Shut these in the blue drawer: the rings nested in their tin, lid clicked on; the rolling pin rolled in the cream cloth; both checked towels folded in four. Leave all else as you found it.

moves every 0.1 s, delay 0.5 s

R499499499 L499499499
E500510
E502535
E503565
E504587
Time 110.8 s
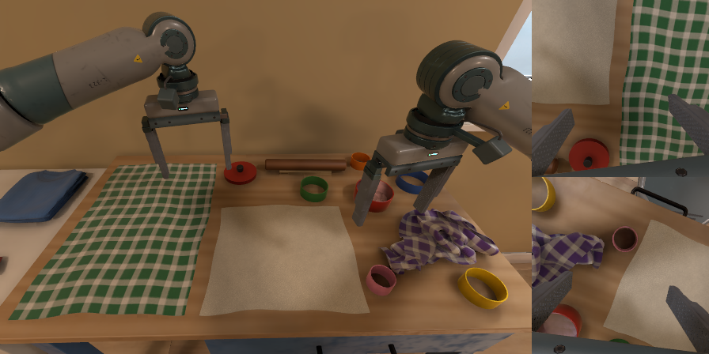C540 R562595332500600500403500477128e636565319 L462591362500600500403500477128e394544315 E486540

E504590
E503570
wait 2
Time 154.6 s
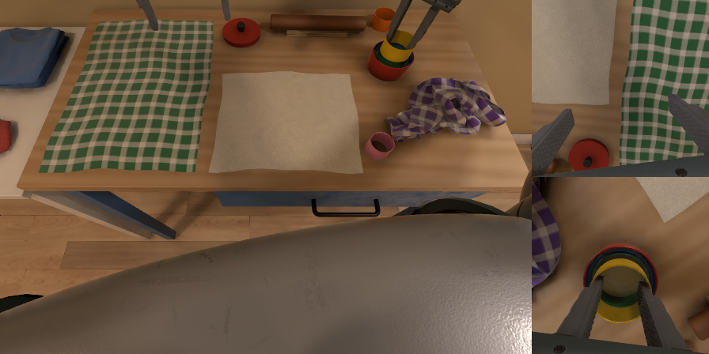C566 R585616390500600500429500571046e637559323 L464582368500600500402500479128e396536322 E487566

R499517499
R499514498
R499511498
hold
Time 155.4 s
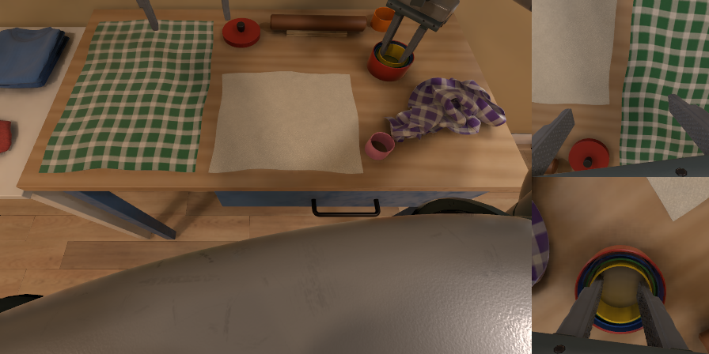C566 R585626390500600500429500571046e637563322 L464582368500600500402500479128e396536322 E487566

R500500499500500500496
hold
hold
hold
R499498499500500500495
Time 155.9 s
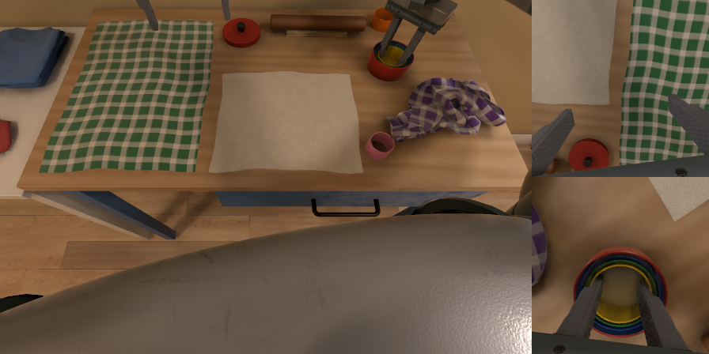C566 R585627390500600500429500571046e637563322 L464582368500600500402500479128e396536322 E487566

hold
R499498499500500500496
hold
hold
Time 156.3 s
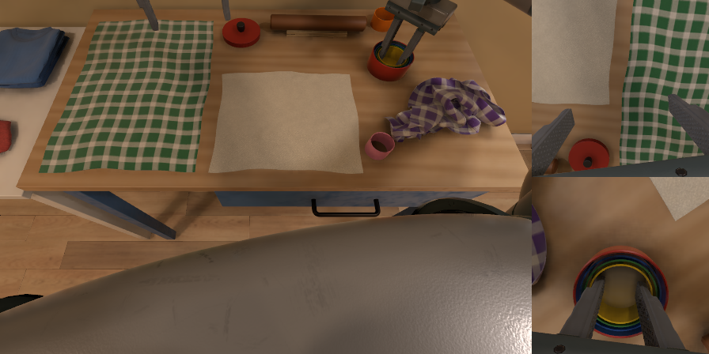C566 R585627390500600500429500571042e637563322 L464582368500600500402500479128e396536322 E487566

hold
R499495499
R499490499
R499480499
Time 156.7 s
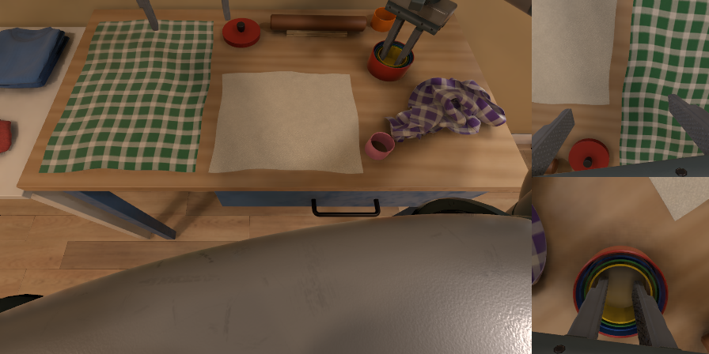C566 R585627390500600500429500571033e637563322 L464582368500600500402500479128e396536322 E487566

R499471499
R500461503500499500500
R501456509500498499496
R502459521500494499500
R502467532500490500497e478486524
R503479542500487500500
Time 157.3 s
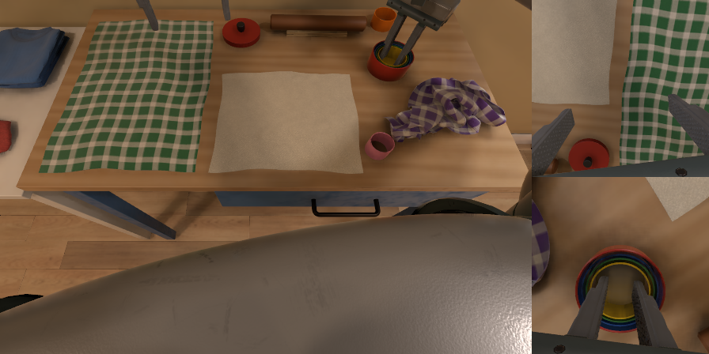C566 R585622390500600500429500571033e637561322 L464582368500600500402500479128e396536322 E487566

R504488547501485500496
R505494550501485499500
R505498551501484499500
R505499552501485499500
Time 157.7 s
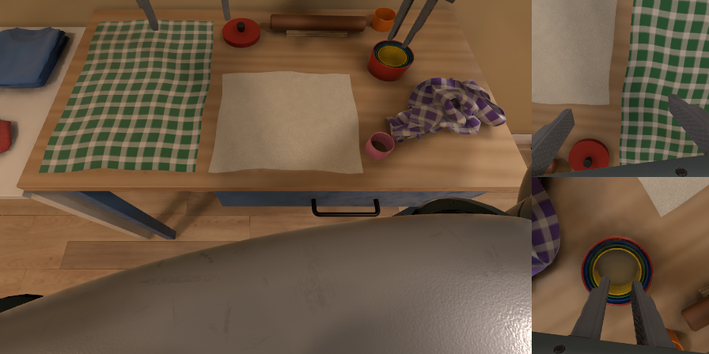C566 R586610396500600500426500567026e633557327 L464582368500600500402500479128e396536322 E487566

R505501552501485499500
R505507550502488499500
R504516546502492499500
R504529534
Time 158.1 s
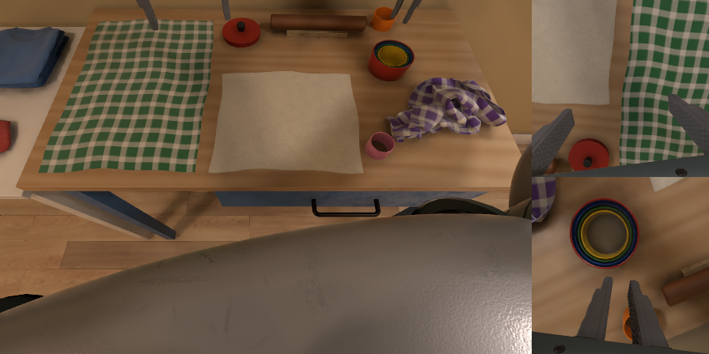C566 R588607412500600499415500553022e623554336 L464582368500600500402500479128e396536322 E487566

R503538523501498499500
R502542512
R501539505
R500530501
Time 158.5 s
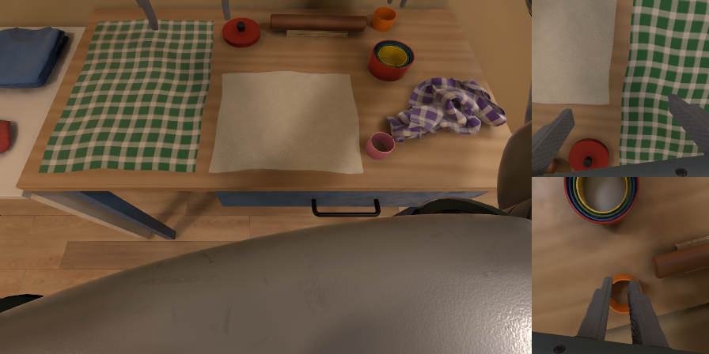C566 R589609428499600499409500541022e608552346 L464582368500600500402500479128e396536322 E487566

R499520499
R499511498
R499504498501500500505
hold
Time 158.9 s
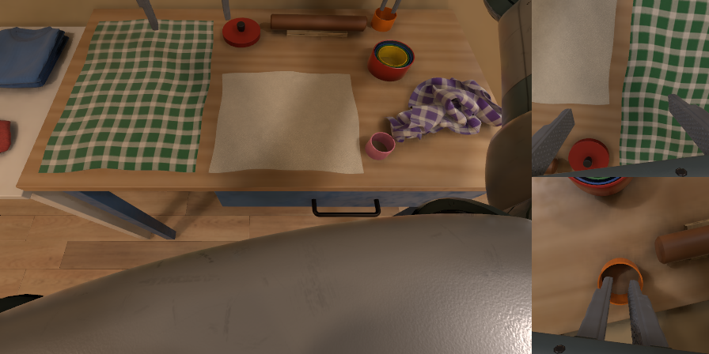C566 R590620434499600499408500539022e600555349 L464582368500600500402500479128e396536322 E487566

hold
R499499498
R499499498500500500506
hold
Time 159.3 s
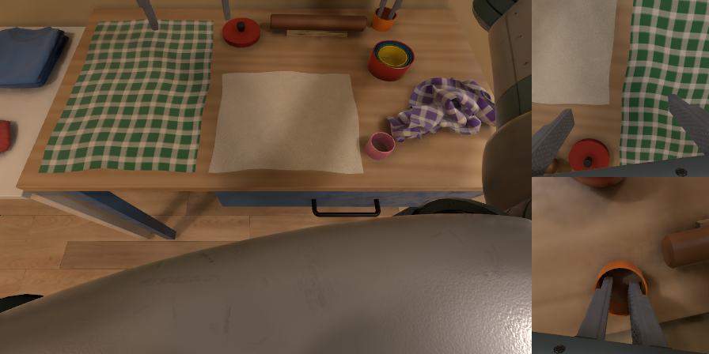C566 R590627435500600500408500539023e599559349 L464582368500600500402500479128e396536322 E487566

R499499498500500500508
hold
hold
hold
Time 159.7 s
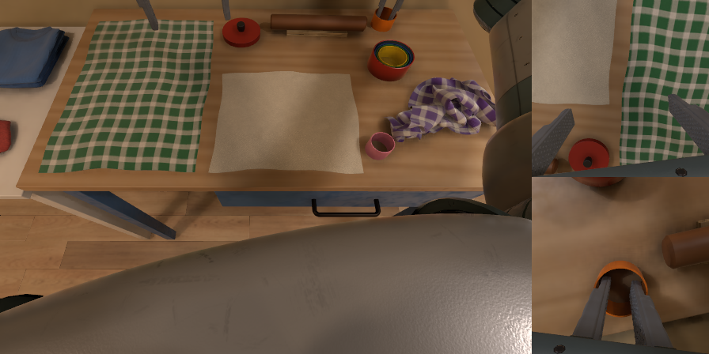C566 R590627435500600500408500539033e600560349 L464582368500600500402500479128e396536322 E487566

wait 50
R499495498
R499489498
R499478498
R499468497
R499459494
R499456488500501500500
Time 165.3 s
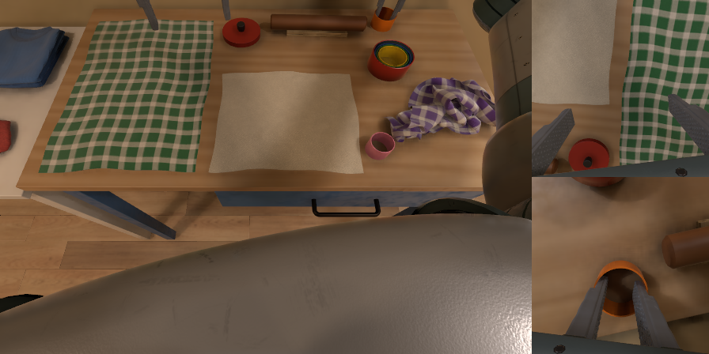C566 R590627435500600500408500539035e599560349 L464582368500600500402500479128e396536322 E487566

R497459478500504500500
R496467466500509500500
R495478456500512500500
R495488450500514500500
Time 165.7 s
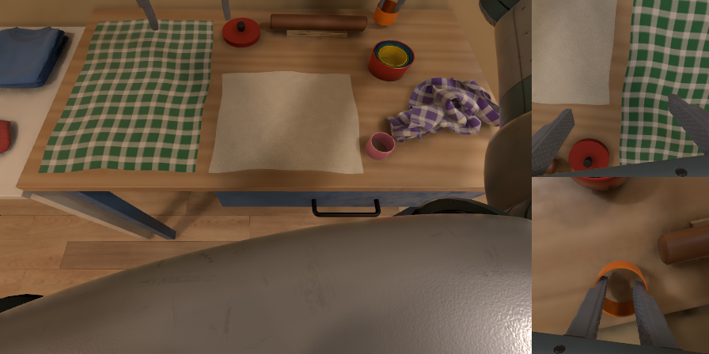C566 R590619434500600500408500539035e601556349 L464582368500600500402500479128e396536322 E487566

R494495447499514500500
R494498447499514500500
R493499446499514501500
R494499446499514501500
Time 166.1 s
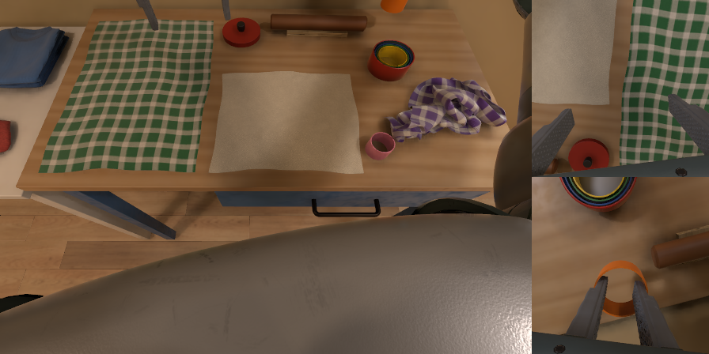C566 R589609428500600501410500544035e608552346 L465582368500600500402500479128e396536322 E487566

R494500446499513501500
R494502449499512501500
R495511459
R496519470499505501500
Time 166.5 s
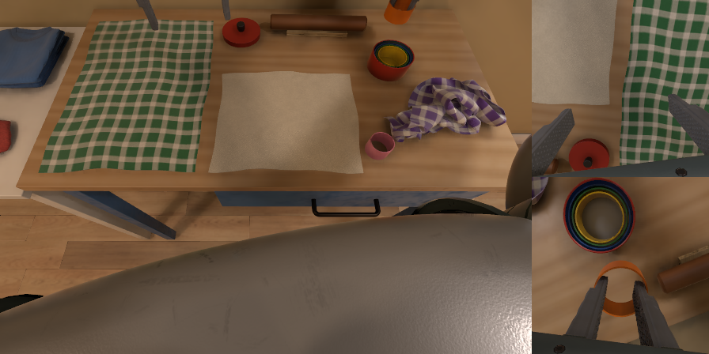C566 R587607410501600501419500559035e625555334 L464582368500600500402500479128e396536322 E487566

R497521483
R498518491
R499511497
R499505498
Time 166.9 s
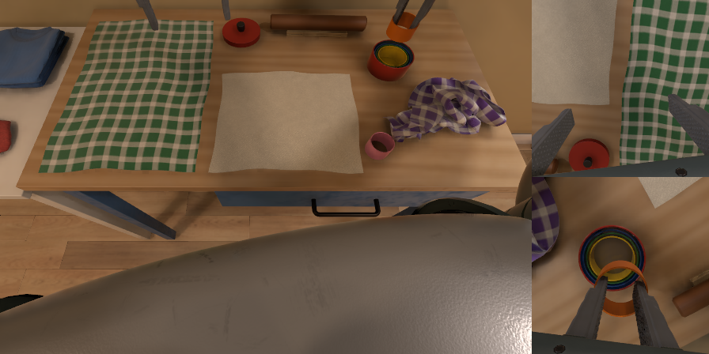C566 R586608394501600501428500569035e635556325 L464582368500600500402500479128e396536322 E487566

hold
hold
hold
R500500499
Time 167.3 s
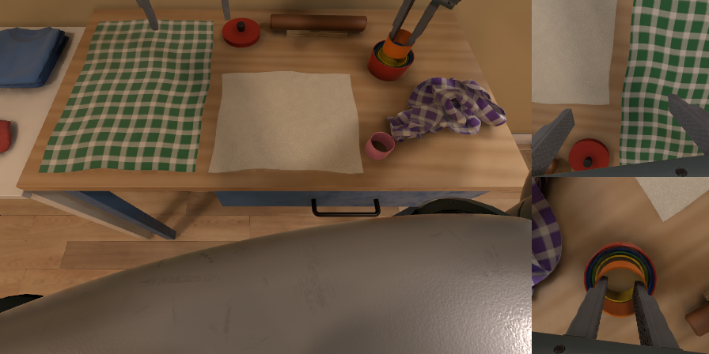C566 R585614390500600500429500571035e637558323 L464582368500600500402500479128e396536322 E487566

R500503499
R501507500
R501510500
R500512500
R500514499
R499514499
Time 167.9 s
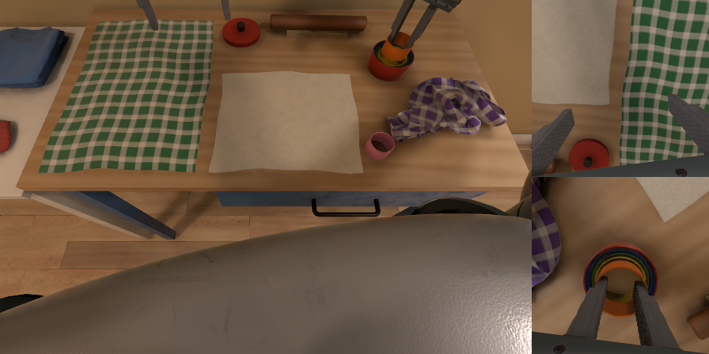C566 R585615390500600500429500571035e637559323 L464582368500600500402500479128e396536322 E487566

R499514499
R499514499
R500514499
R500511499
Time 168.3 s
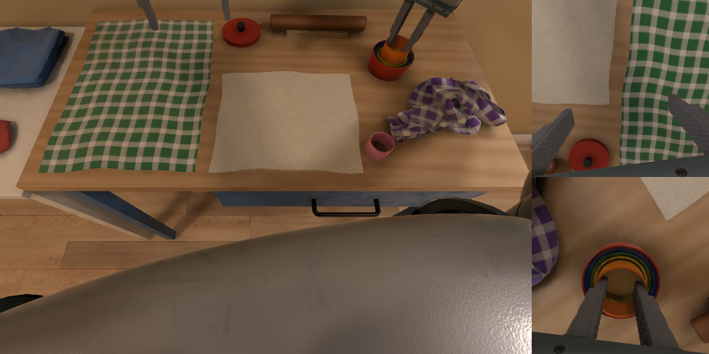C566 R586619390500600500429500571035e637560322 L464582368500600500402500479128e396536322 E487566

R499507499
R499504499
hold
hold
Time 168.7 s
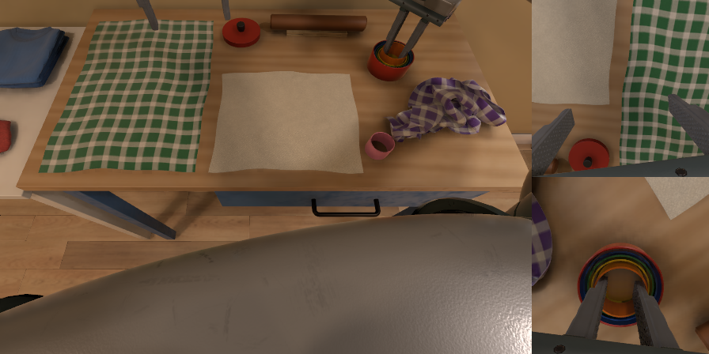C566 R586624390500600500429500571035e637562322 L464582368500600500402500479128e396536322 E487566

hold
R499500499500500500497
hold
hold
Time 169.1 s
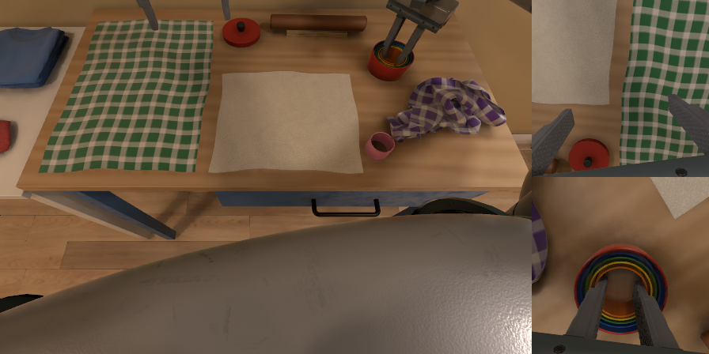C566 R586626390500600500429500571035e637563322 L464582368500600500402500479128e396536322 E487566

hold
R500498498500500500494
hold
R500499499500500500494
R499499499
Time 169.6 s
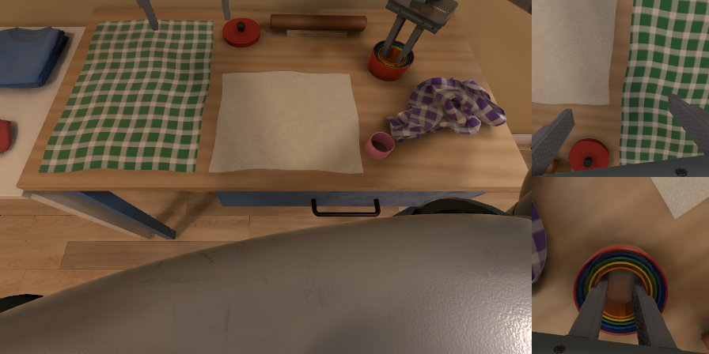C566 R586627390500600500429500571032e637563322 L464582368500600500402500479128e396536322 E487566

hold
hold
R499497499 L499497499
R499492499e498492502 L499492499e502494501
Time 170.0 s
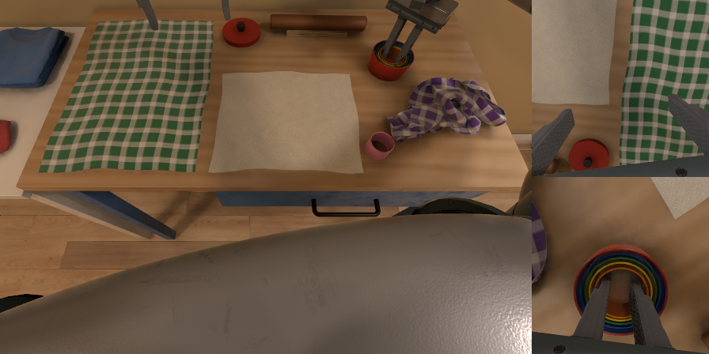C566 R586627390500600500429500571020e637563322 L464582368500600500402500479128e396536322 E487566

R499484499e498484502 L500484499e502486501
R500475499e498476502 L500476498e501478501
R500467498e498471502 L499469498e502472501
R500463498e498469502 L499464498e502468501
R499463499e498469503 L499464499e502468501
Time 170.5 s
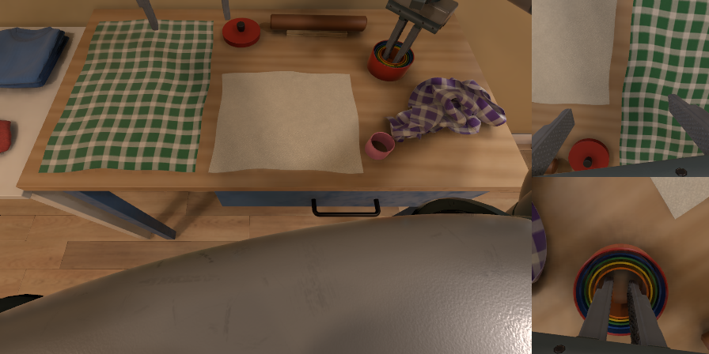C566 R586627390500600500429500571020e637562322 L464582368500600500402500479128e396535322 E487566

R499465499e498470503 L499466499e502469501
R499469499e498472503 L499469499e502472501
R499472499e498474502 L499472498e502474501
R499473499e498475502 L500473498e502475501
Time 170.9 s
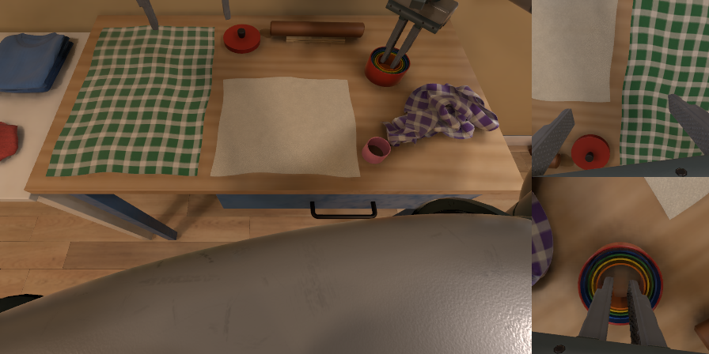C566 R586626390500600500429500571020e637561322 L464582368500600500402500479128e396534322 E487566

R499473499e498475502 L500473498e502475501
R499474499e498476502 L499474499e501476501
R499477499e498476502 L499477499e501477501
R500483498e498481502 L499484499e500482501
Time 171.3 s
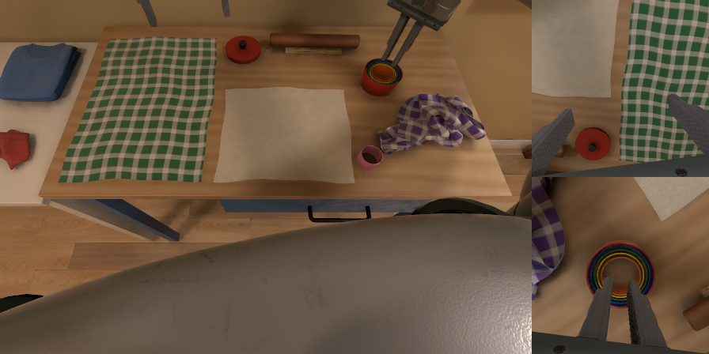C566 R586625390500600500429500571020e637561322 L464580368500600500402500479128e396534322 E487566

Le501490501
L499496498
hold
hold
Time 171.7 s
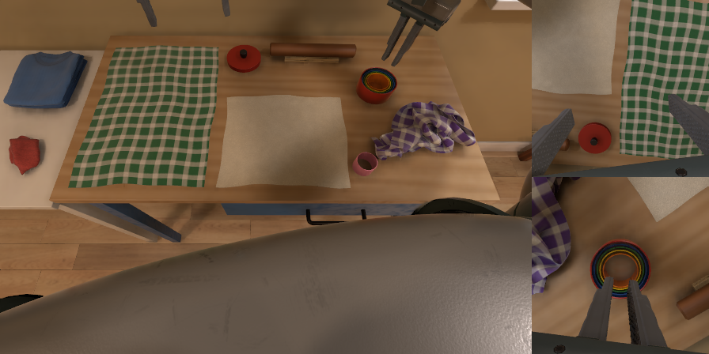C566 R586625390500600500429500571020e637561322 L464580368500600500402500479128e396534322 E487566

R498498497
R497498493
R495500487
R494501481500500500489
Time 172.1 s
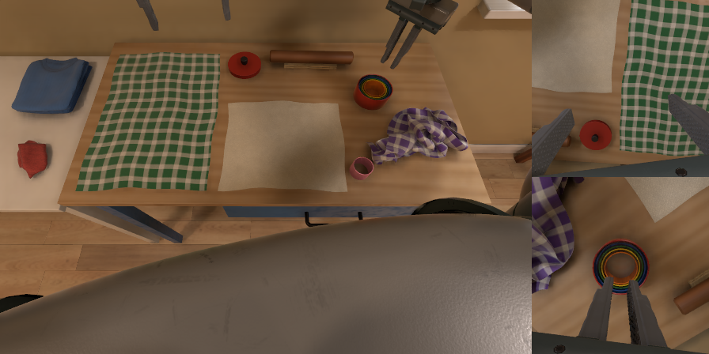C566 R586627390500600500429500571020e637562322 L464582368500600500402500479128e396536322 E487566

R491503473
R489503466500500500496
R488504460
R487504457
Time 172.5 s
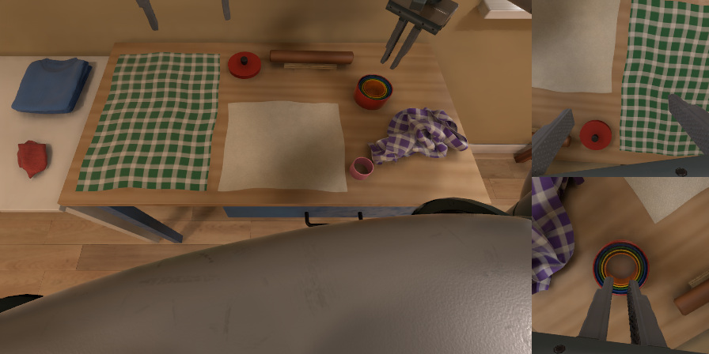C566 R585627389500600500429500571020e638562321 L464582368500600500402500479128e396535322 E487566

R486505456
R486505455
R486505456
R486505455
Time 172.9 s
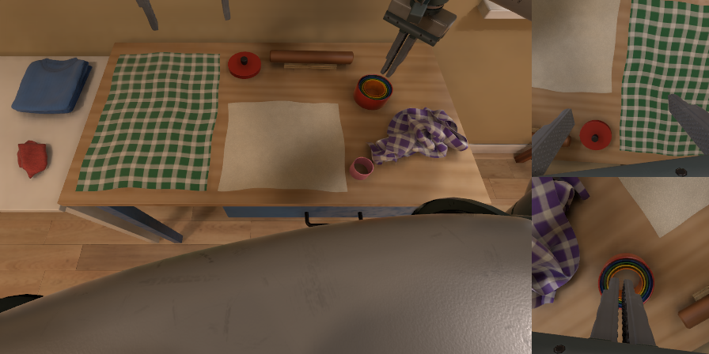C566 R582628379500600501429500571006e641562317 L464582368500600500402500479128e396535322 E487566

R486505455
R486505455
R486507455
R486508455
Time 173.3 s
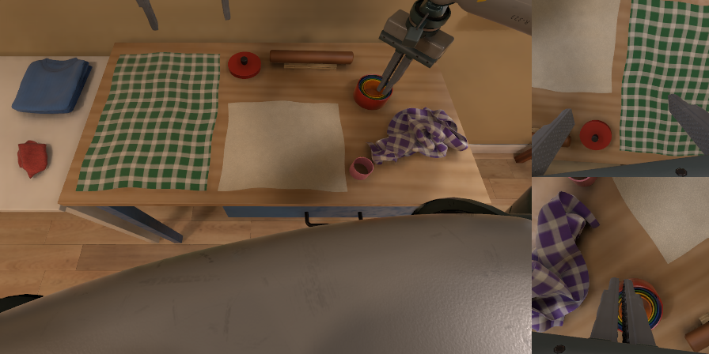C566 R578630365500600501429500571006e645563312 L464582368500600500402500479128e396535322 E487566

R487511456
R488513457
R488516458e501503497
R488519459e500506498
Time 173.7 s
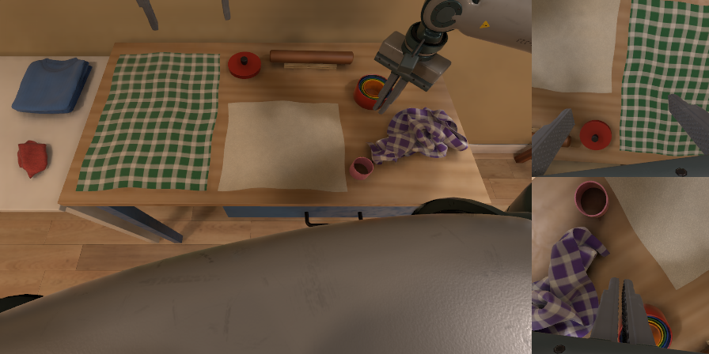C566 R573633351500600501429499571006e647563308 L464582368500600500402500479128e396535322 E487566

R489522462
R490526465
R493531472
R495534479
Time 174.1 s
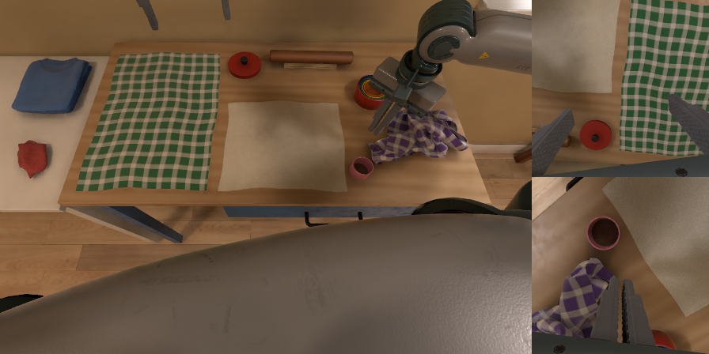C566 R570637338500600501429500571006e648564306 L464582368500600500402500479128e396536322 E487566

R497532487
R498527493
R499520497
R499513498
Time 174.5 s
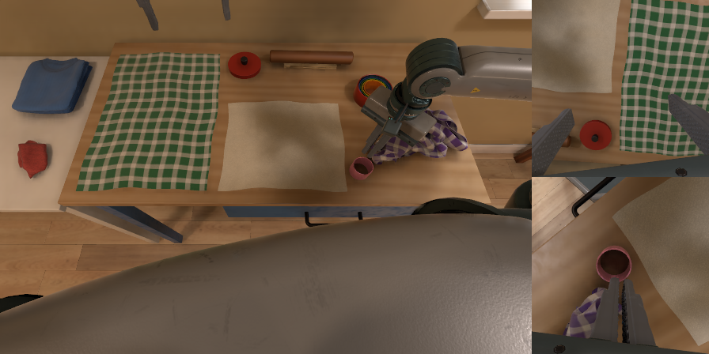C566 R567646327500600500429500571006e648568306 L464582368500600500402500479128e396536322 E487566

R499507499
R499502499500500500508
R499500499
R499499499500500500506
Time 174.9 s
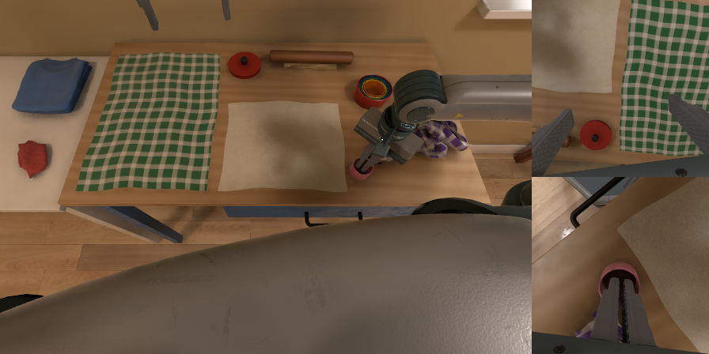C566 R566655324500600500429500571006e647572305 L464582368500600500402500479128e396536322 E487566

hold
R499499499500500500508
hold
hold
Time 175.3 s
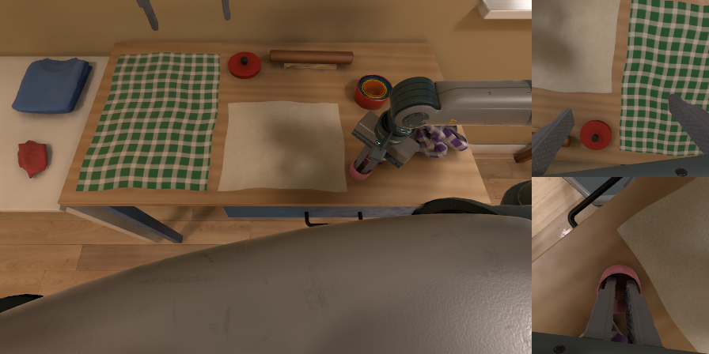C566 R566657324500600500429500571014e647573305 L464582368500600500402500479128e396536322 E487566

hold
hold
hold
hold
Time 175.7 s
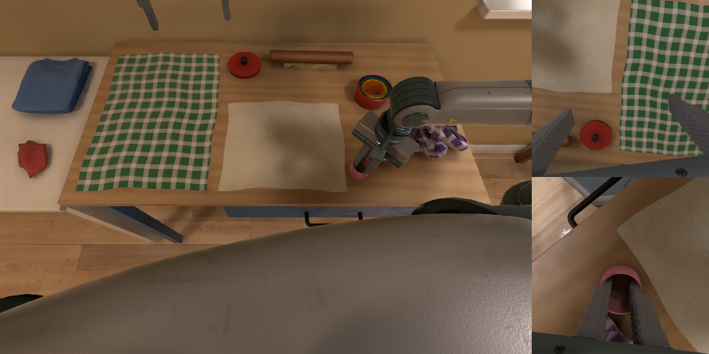C566 R566657324500600500429500571024e647573305 L464582368500600500402500479128e396536322 E487566

hold
hold
hold
R500499498
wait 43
R499496500
R499492500
R499484501
R499476502
R500468509
R501462516
R502462525
R504464533
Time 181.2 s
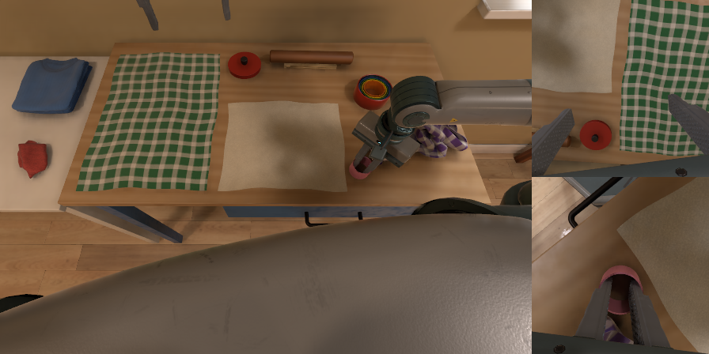C566 R566656324500600500429500571024e647572305 L464582368500600500402500479128e396536322 E487566

R506470539
R508475543
R511481546e495491510
R513487547
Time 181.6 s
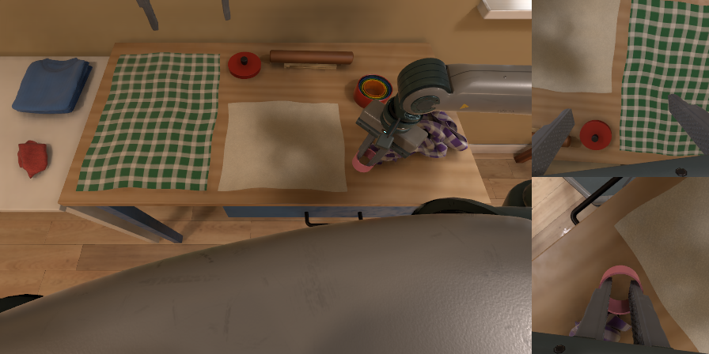C566 R566646327500600500429500571024e648568306 L464582368500600500402500479128e396536322 E487566

R514493548
R515497548
R516499549
R517500549
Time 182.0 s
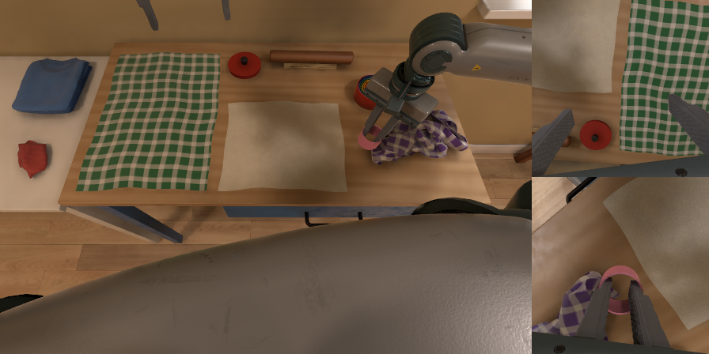C566 R568637340500600500429500571024e647565308 L464582368500600500402500479128e396536322 E487566

R517500549
R516500549
R516499549
R516500548502500499500
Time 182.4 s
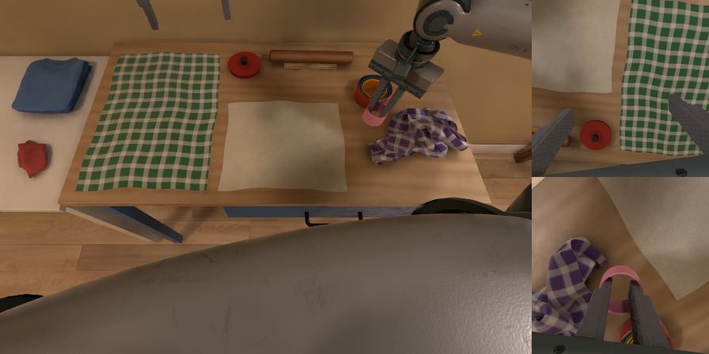C566 R573635354500600499429500571024e645564311 L464582368500600500402500479128e396535322 E487566

R516504546
R514510541
R510517529
R505522516
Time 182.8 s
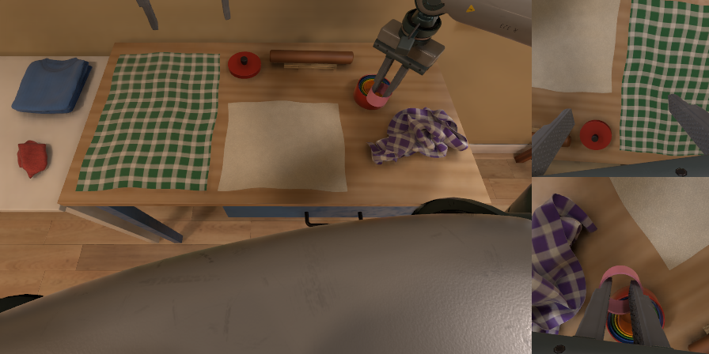C566 R579635372499600499429500571024e641565316 L464582368500600500402500479128e396535322 E487566

R502521506
R501516501
hold
hold
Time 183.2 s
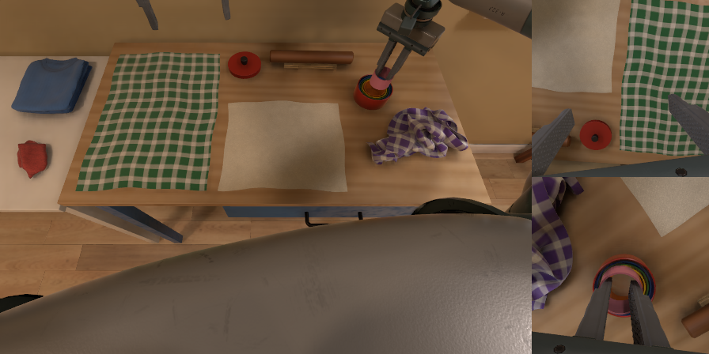C566 R584637387500600500429500571024e637567321 L464582368500600500402500479128e396535322 E487566

hold
hold
hold
R499501499
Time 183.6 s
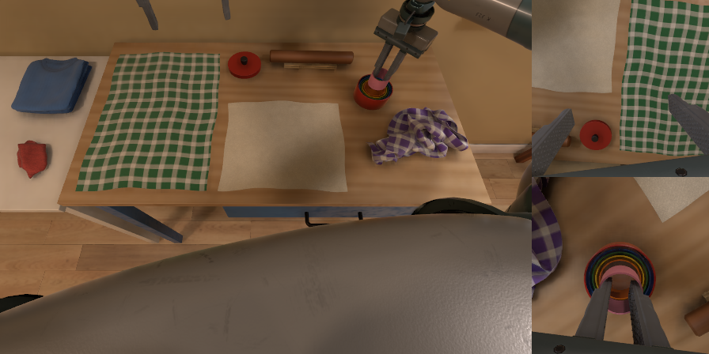C566 R585644390500600500429500571024e636569321 L464582368500600500402500479128e396535322 E487566

R500503499
R500507500
R500510500
R500512500e496503503
R500514499
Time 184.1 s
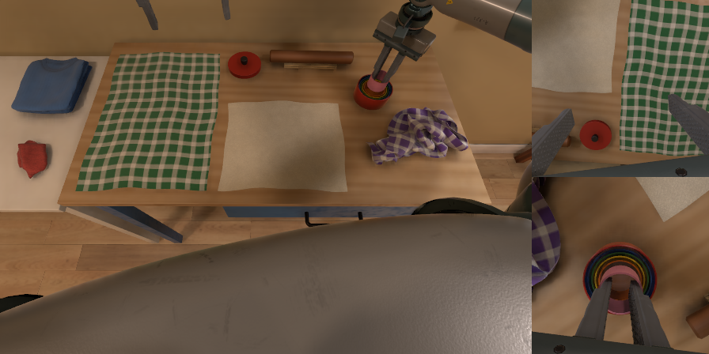C566 R585644390500600500429500571024e636569321 L464582368500600500402500479128e396535322 E487566

R500514499
R500515498
R499514499
R499513499
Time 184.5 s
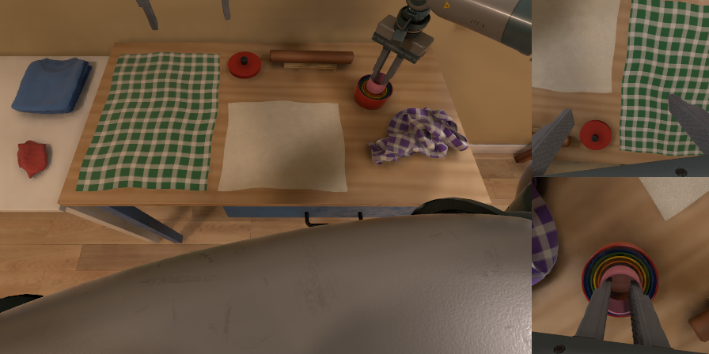C566 R585647390500600500429500571024e636570321 L464582368500600500402500479128e396535322 E487566

R499510499
R499508499
hold
hold
